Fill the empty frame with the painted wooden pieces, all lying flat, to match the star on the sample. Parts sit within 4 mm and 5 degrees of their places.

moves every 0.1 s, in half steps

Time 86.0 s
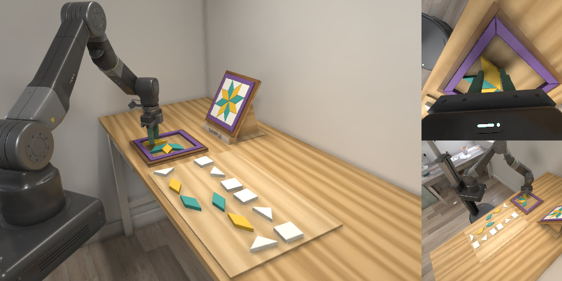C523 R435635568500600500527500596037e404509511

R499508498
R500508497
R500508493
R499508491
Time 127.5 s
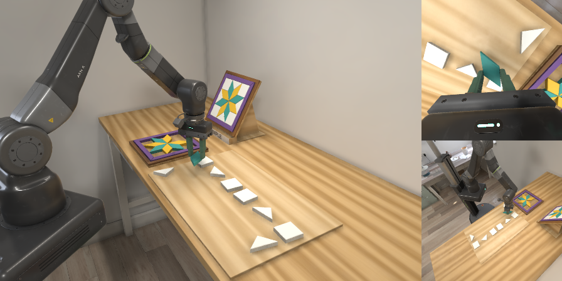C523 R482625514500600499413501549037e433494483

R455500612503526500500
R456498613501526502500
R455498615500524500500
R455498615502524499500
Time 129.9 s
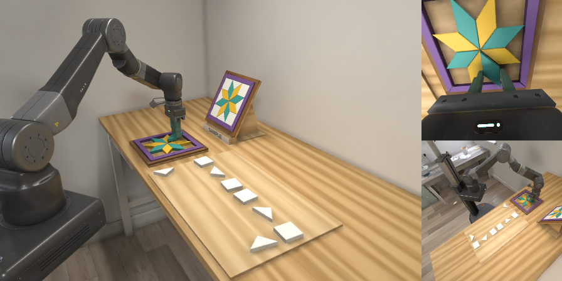C523 R457633579500600500451500587037e416521515

hold
hold
R500500500
R500502500
R500504500
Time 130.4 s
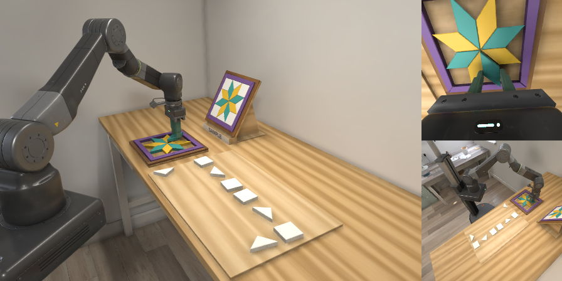C523 R457633579500600500451500587037e416521515

R499508498
R499510498
R499510498
R500508497
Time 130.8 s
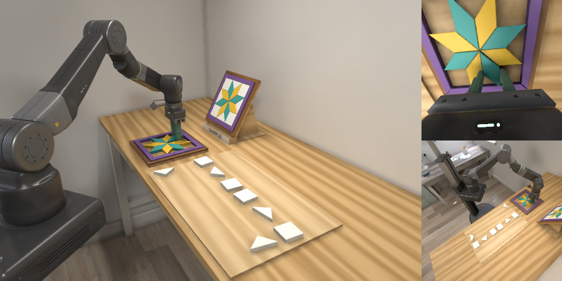C523 R457636579500600500451500587037e417522516

R500504497
hold
hold
R499500498500500500510
R499500498500500500509
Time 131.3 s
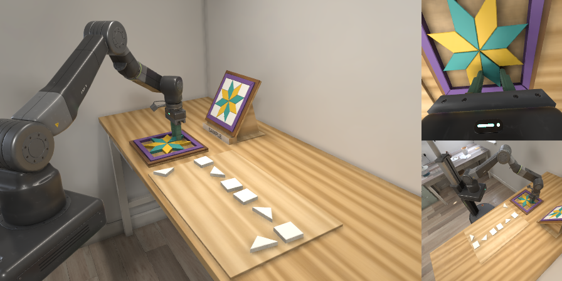C523 R457636579500600500451500587037e417523516

R499498498
hold
hold
hold
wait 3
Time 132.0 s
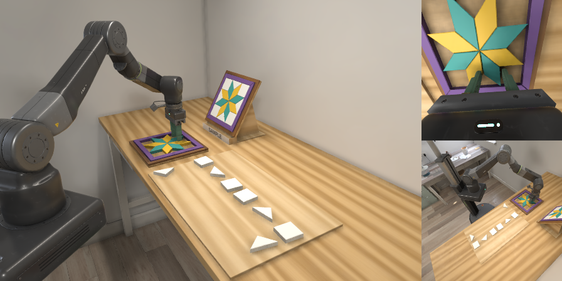C523 R457636579500600500451500587046e417523516

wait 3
R499484498
R501468494502500499508
R507458480
R517458458500502500500
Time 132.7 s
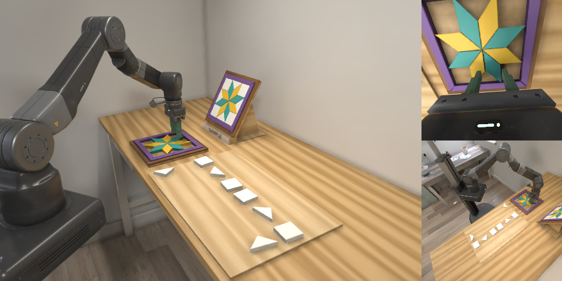C523 R458631577501600500451500587046e417518514

R528464433
R537468411500502500500
R544474397500504500500
R546480387500504500500
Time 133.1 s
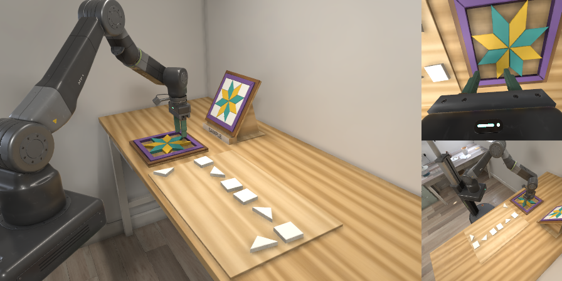C523 R466624559500600500453500588054e421506503

R547490384498504501500
R546496387498504501500
R546498387
R546498387500502500500
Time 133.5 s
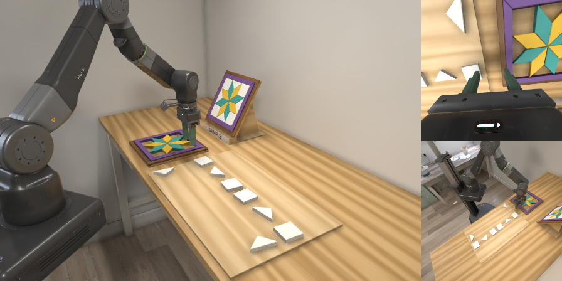C523 R476623534500600500455500589054e428498491

R546498387499504498500
R545498385499504498500
R545498385500504500500
R546498387
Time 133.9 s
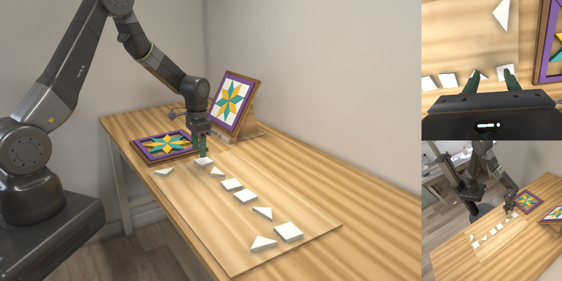C523 R486623510500600501458499591054e435493479

R546498387499504498500
R546500387
R546498387497502500500
R546498387498504501500
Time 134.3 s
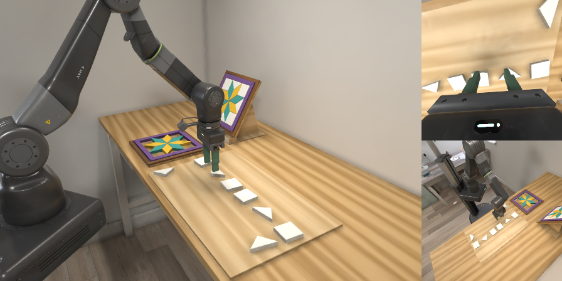C523 R497623485500600500460500591054e443491467

R545498388500504500500
R544498387499504498500
R545498385
R546498387499504498500
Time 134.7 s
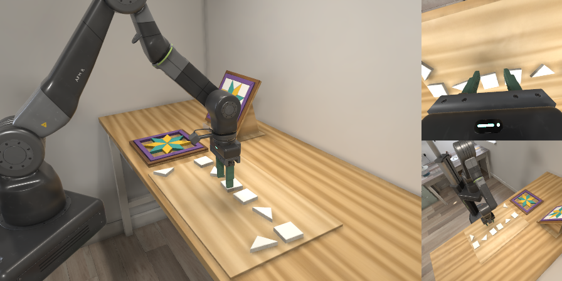C523 R507623460500600501462499592054e450491453

R545500388
R545502388500504500500
R546508387
R545514388497504500500
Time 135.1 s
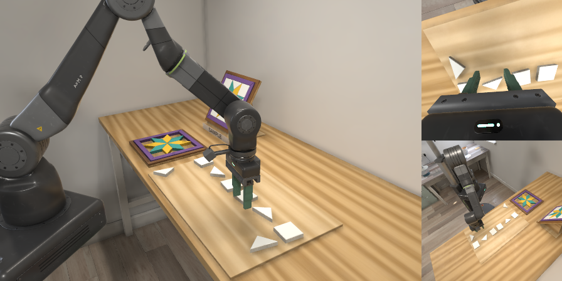C523 R518624435499600501464499593054e458495440

R540520402
R533524419499502498500
R524526441
R515526462499502498500
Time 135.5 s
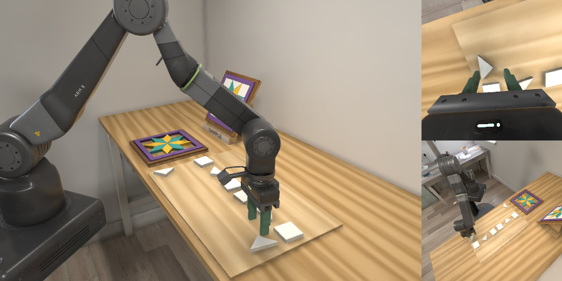C523 R525629416500600501466499594054e465501430

R505522484
R499516496
R497510500
R498506501
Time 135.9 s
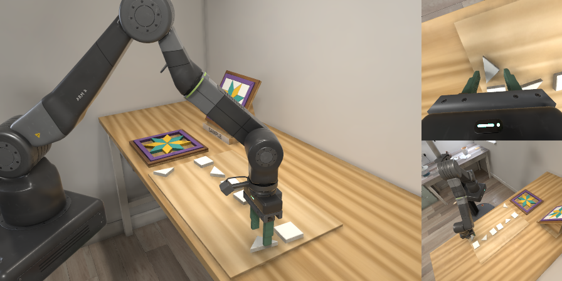C523 R526633414500600500467500594054e468504429

hold
hold
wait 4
R497498502
hold
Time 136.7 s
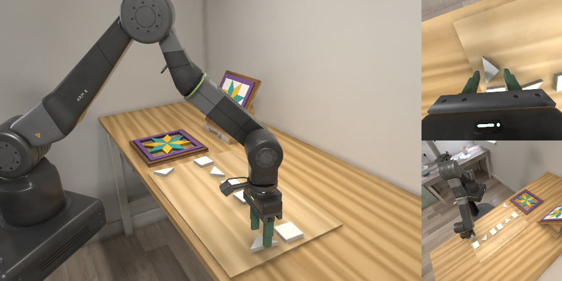C523 R526634414500600500467500594054e468504429

hold
hold
R497510500
R497518500
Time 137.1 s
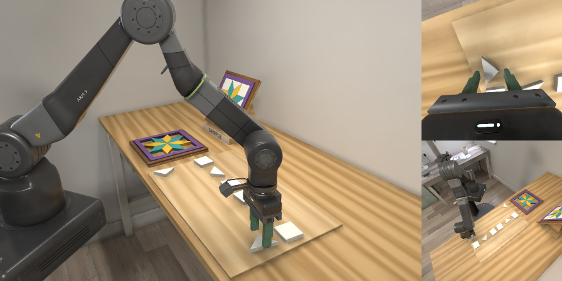C523 R526635415500600500467500594054e468504429

R498518501
R498510501500500500460
R497504500500500500460
R497500500500500500460
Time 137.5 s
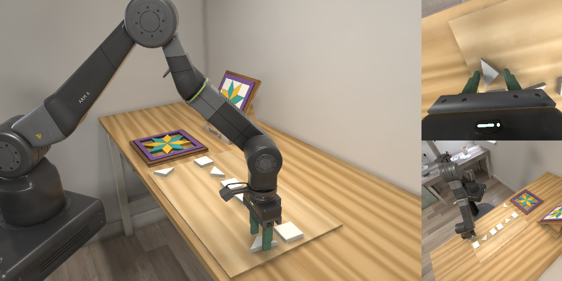C523 R526638415500600500467500594054e470506429

hold
hold
R500498500500500500463
hold
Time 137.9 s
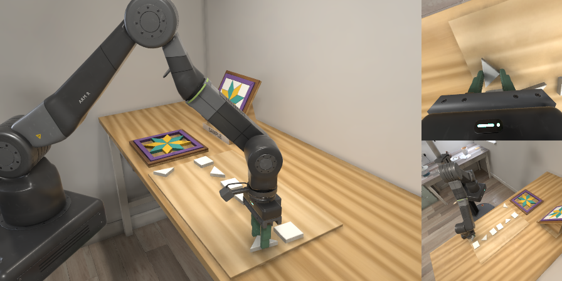C523 R526638415500600500467500594037e470506429

hold
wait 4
R497480500
R495462504
R487458519
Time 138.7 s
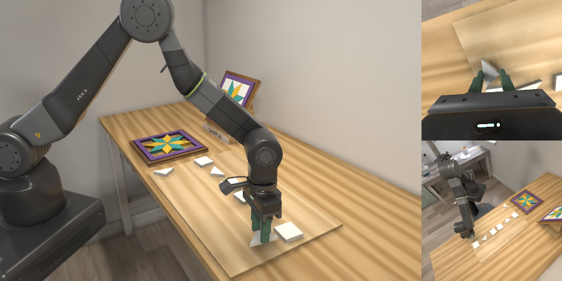C523 R526632415500600500467500594037e468504429

R478466541
R467472566500498500500
R455474585500496500500
R447480600500494500500
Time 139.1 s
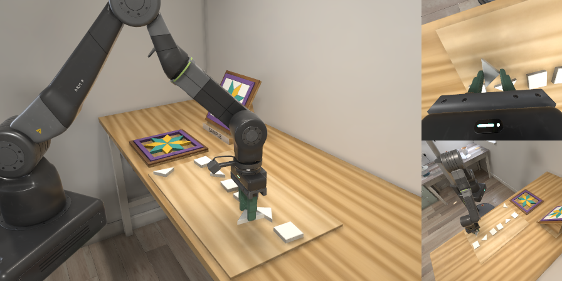C523 R518627431500600499465501594037e461497437

R443486608
R441492610501496502500
R443496608
R444500610503496500500
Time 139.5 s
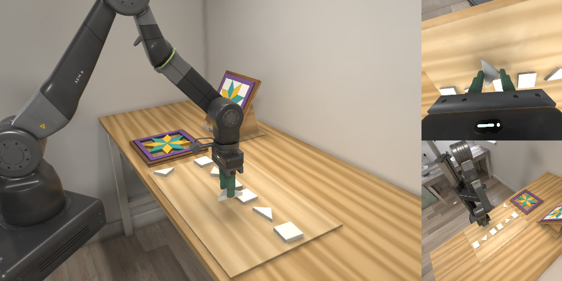C523 R506625455500600500462500593037e452492450

R442500611502496499500
R441498610500496500500
R441498610501496502500
R443498608501496502500
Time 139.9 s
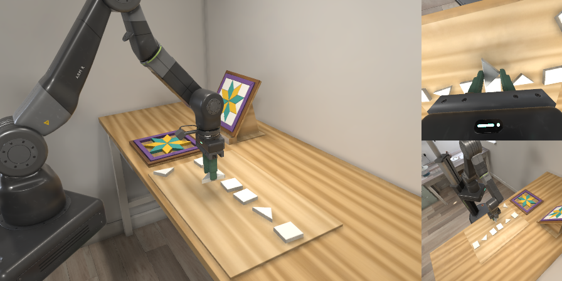C523 R493625480500600500460500591037e444491464

R443498608500496500500
R441498610502496499500
R441498610503496500500
R443498608501496502500
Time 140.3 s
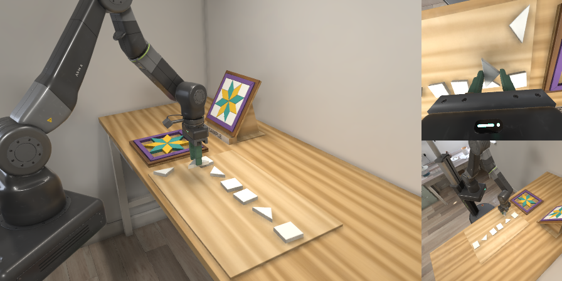C523 R481625504500600500457500590037e435491477

R443500608501496502500
R443498608502496499500
R443498608502496499500
R441502610501496502500
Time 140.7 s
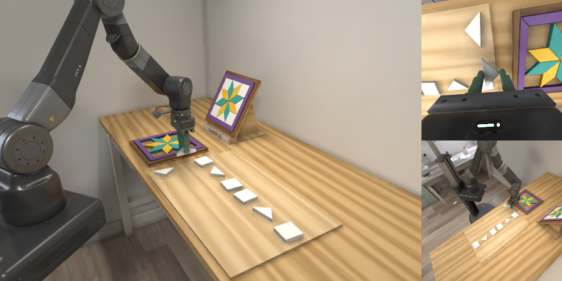C523 R469625529500600499454501589037e425494488

R444508607501496502500
R451512595
R457514581502496499500
R470518557
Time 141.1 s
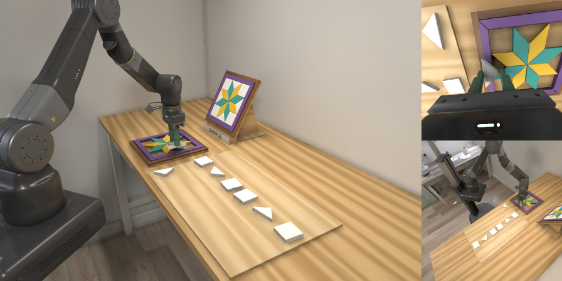C523 R459629549501600499452501588037e419501499

R480520534501498502500
R492518516
R498514504
R499510498
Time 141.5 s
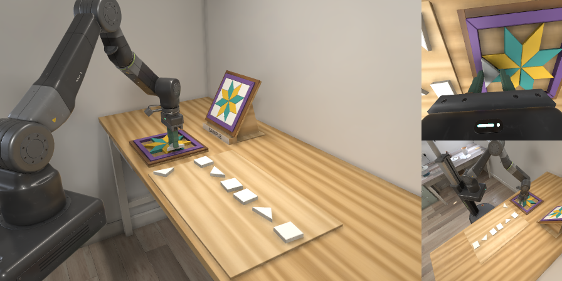C523 R457633552500600500451500587037e418505503

hold
hold
R499500498
hold
hold
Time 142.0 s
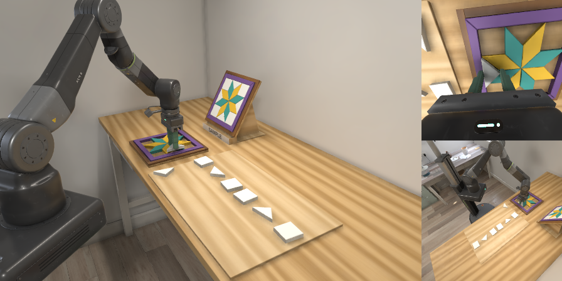C523 R457633552500600500451500587037e418506504

hold
hold
R500498497
hold
R500498497
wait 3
R499500498
R498504497
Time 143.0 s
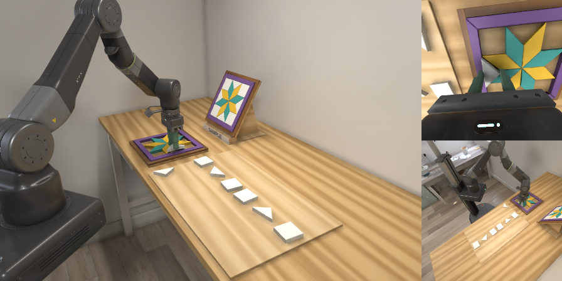C523 R457633552500600500451500587037e418505504

R498508497
R499508498
R499508498
R499510498
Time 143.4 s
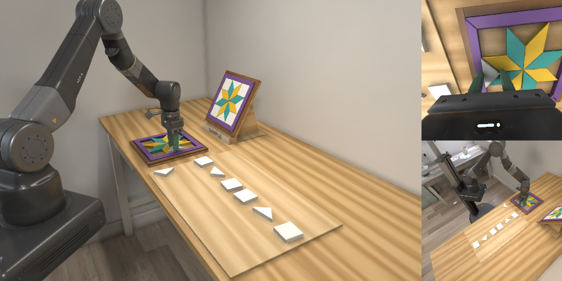C523 R457635552500600500451500587037e419507504

R499508498
hold
hold
R499498498502498499510
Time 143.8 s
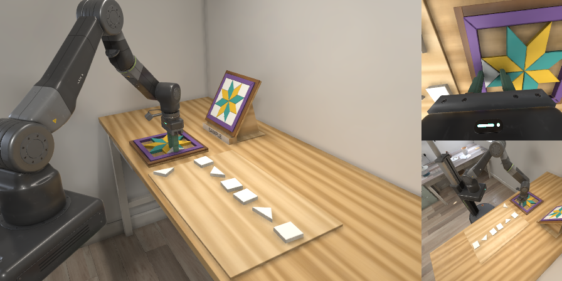C523 R457637552500600500451500587037e419507505

hold
R500498500500500500500
hold
hold
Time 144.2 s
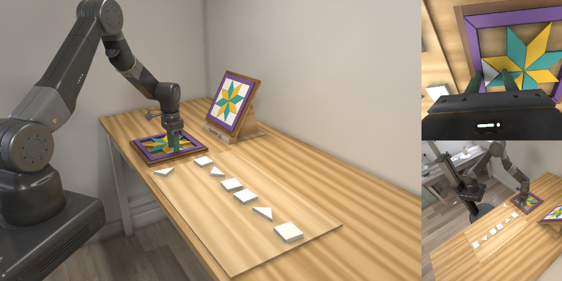C523 R457636552500600500451500587047e419507505

hold
hold
hold
R499482498
R498468494500500500507
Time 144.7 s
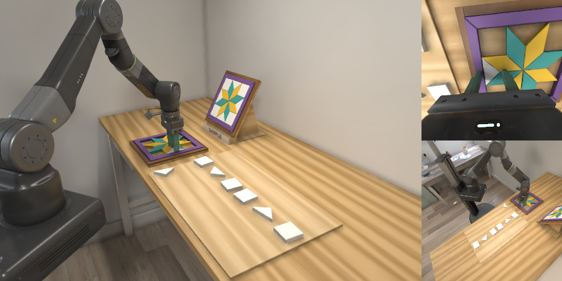C523 R457634552500600500451500587047e419507504

R498464477500502500500
R496470454500506500500
R495474425500510500500
R493480399500510500500
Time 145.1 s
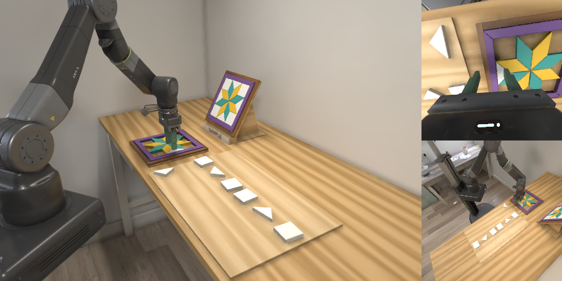C523 R456628539500600500456500590054e417498497

R491490383500510500500
R491498378500512500500
R493506389500512500500
R493512406497512500500
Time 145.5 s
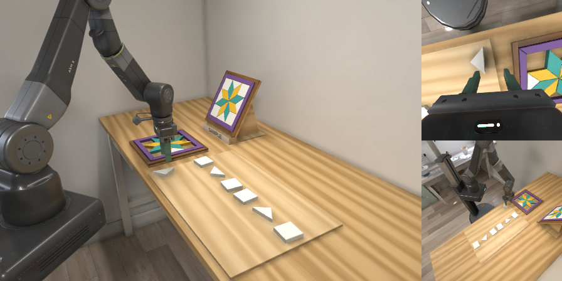C523 R455628517500600501462499593054e419490486

R493516433497510500500
R495516456500506500500
R496516478
R499514491
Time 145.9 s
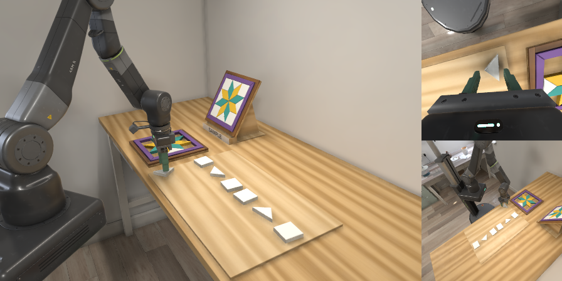C523 R454632506500600500467499594054e421489485

R499510498
R499506498
hold
hold
hold
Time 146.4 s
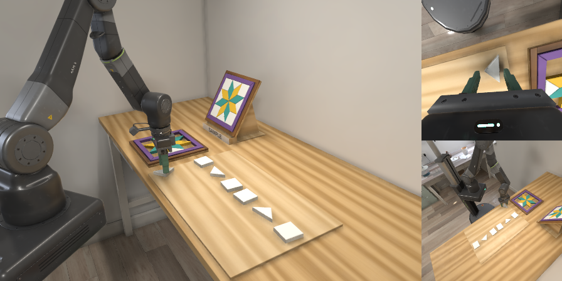C523 R454634506500600500467500594054e422491486

R499510498
R499520498
R500518500
R497508500500500500460
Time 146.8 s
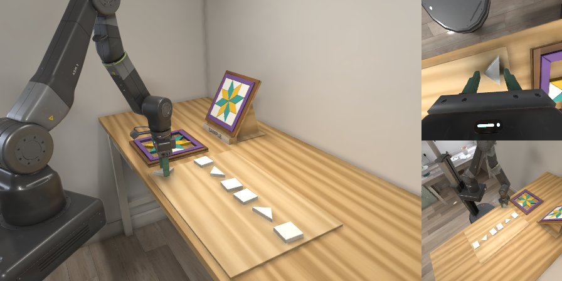C523 R454637506500600500467500594054e423493488

R497502500500500500460
R499500498500500500460
hold
R499500498500500500460
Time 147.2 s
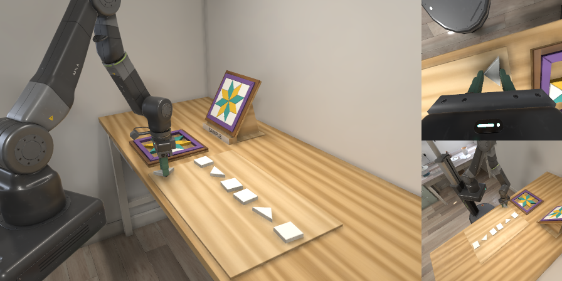C523 R454637506500600500467500594037e423493488

R499500498500500500490
R499500498500500500490
R499500498500500500490
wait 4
R499480498
R498462501
R495460516500498500500
R489466540500496500500
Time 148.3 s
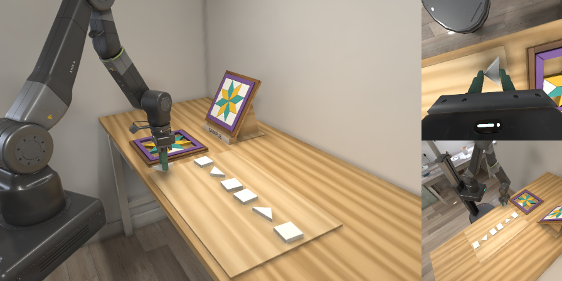C523 R453631508500600500466500594037e420489485

R485470568500496500500
R482474587500494500500
R480482601500492500500
R478488610502494499500
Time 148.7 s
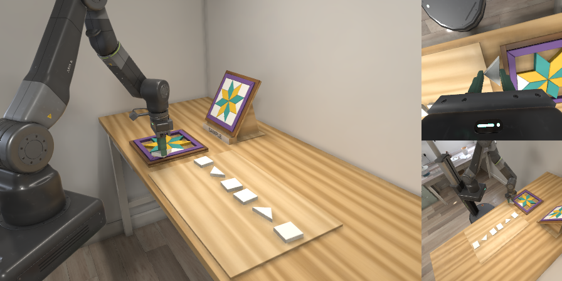C523 R450626526500600499462501593037e414490490

R477492611502494499500
R477496611501494502500
R477498611501494502500
R478500612502492499500
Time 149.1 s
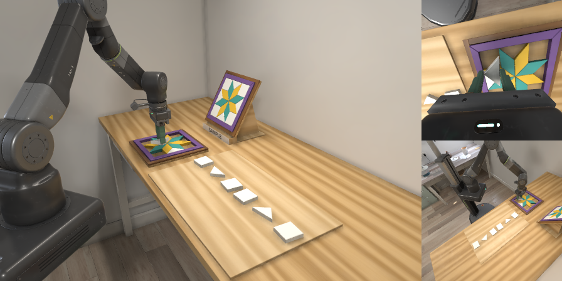C523 R445625551500600499458500591037e410498500

R477504611502492499500
R477508608501494502500
R480510599501494502500
R483514582502494499500
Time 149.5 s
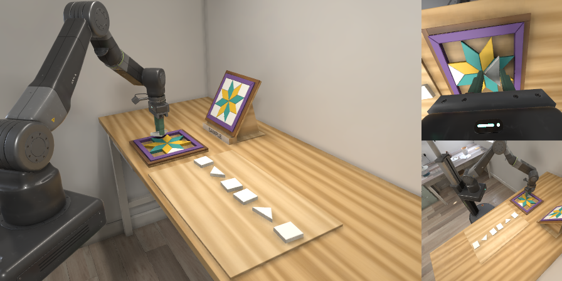C523 R441627575500600499453501588037e407510511

R488518558502494499500
R493518535
R496516515
R498514504
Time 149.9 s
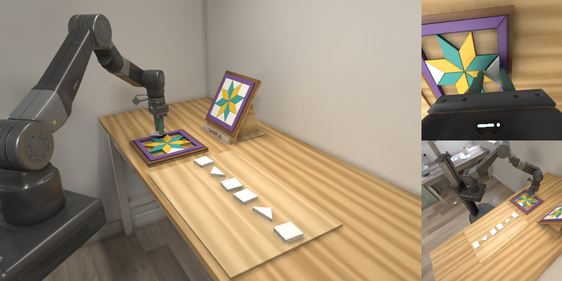C523 R439631584500600499451501587037e406518517

R500510500
hold
R500500497
hold
R500500497
